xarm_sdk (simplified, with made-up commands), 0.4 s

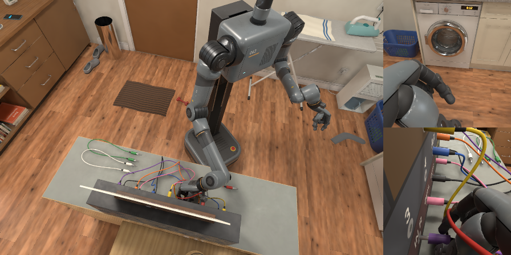R 412 -556 43, 30 -35 -88, -87 -49 -10, 6, tips 17 31 123, 25 62 125, 6 44 74, -13 40 66. L 482 239 167, 48 -30 -83, -35 -93 14, 12, tips 17 -27 123, 25 -66 125, 6 -44 75, -13 -40 67. Base. Camera 594 -684 1076, -43 31 -85, 52 85 5
right.set_servo_cartesian([412.0, -556.1, 42.7, -173.4, -27.1, -63.7])
right.set_gripper_position(49)
right.move_thumb(17.1, 30.7, 123.2)
right.move_index(24.8, 61.9, 124.7)
right.move_middle(5.6, 43.6, 74.4)
right.move_ring(-13.1, 39.8, 65.6)
left.set_servo_cartesian([481.9, 239.2, 166.8, 170.3, -33.1, -15.2])
left.set_gripper_position(105)
left.move_thumb(17.2, -26.6, 123.2)
left.move_index(25.2, -66.1, 124.6)
left.move_middle(5.6, -43.8, 74.6)
left.move_ring(-13.1, -40.2, 66.8)
base.move(0.0, 0.0, 0.0)

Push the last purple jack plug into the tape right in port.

right.set_servo_cartesian([406.9, -551.5, 41.8, -170.8, -28.1, -67.4])
right.set_gripper_position(25)
right.move_thumb(17.2, 34.7, 122.4)
right.move_index(24.9, 58.9, 123.8)
right.move_middle(5.6, 43.7, 74.6)
right.move_ring(-13.3, 39.7, 66.0)
left.set_servo_cartesian([481.9, 239.1, 166.8, 170.3, -33.1, -15.2])
left.move_thumb(16.7, -26.0, 123.1)
left.move_index(25.3, -66.0, 124.6)
left.move_middle(5.6, -43.7, 73.9)
left.move_ring(-13.3, -39.8, 66.6)
